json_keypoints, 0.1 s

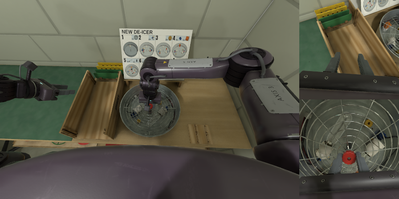R 425 11 102, 0 0 -100, 4 100 0, 32. L 425 405 250, 55 -32 -77, -50 -87 0, 43. Base. Camera 123 5 685, 51 1 -86, 3 -100 0
{"right": {"points": [424.9, 11.2, 222.3, 423.6, -15.2, 102.3, 425.6, 37.1, 102.2]}, "left": {"points": [358.5, 443.9, 342.1, 409.3, 378.0, 250.0, 441.0, 432.8, 250.0]}, "base": [0.0, 0.0, 0.000]}

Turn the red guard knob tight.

{"right": {"points": [424.0, 11.4, 222.6, 423.4, -20.6, 102.7, 425.8, 42.6, 102.5]}, "left": {"points": [358.5, 443.6, 342.3, 409.2, 377.8, 250.1, 441.0, 432.6, 250.2]}, "base": [-0.1, -0.1, 0.000]}
